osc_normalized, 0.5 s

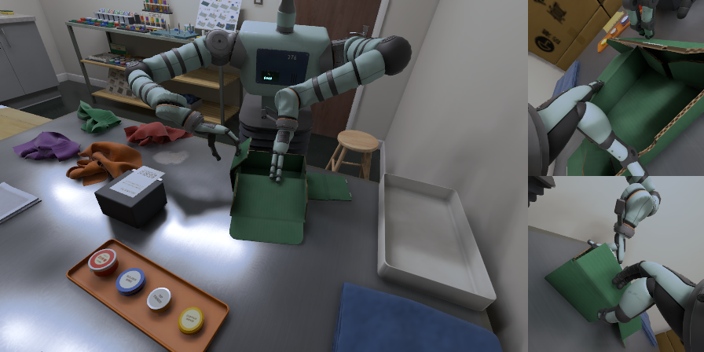R 485 -141 97, 22 40 -89, 1 91 41, 49, tips 12 8 104, 18 70 105, 4 69 105. L 463 9 55, -5 0 -100, -100 7 5, 81, tips 13 32 89, 23 -123 79, 3 -132 82. Base. Camera 1133 -25 509, -80 -1 -59, -6 100 7

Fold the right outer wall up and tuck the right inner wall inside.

[0.038, 0.232, -0.151, -0.021, -0.474, -0.209, -0.23, 0.000, 0.000, 0.000, 0.000, 0.000, 0.000, 0.000, 0.000, 0.000, 0.000, 0.000, 0.000, 0.000, 0.000, 0.000, -0.99, 0.000, 0.000, 0.000, 0.000, 0.000, 0.000, 0.000, 0.000, 0.000, 0.000, 0.000, 0.000]
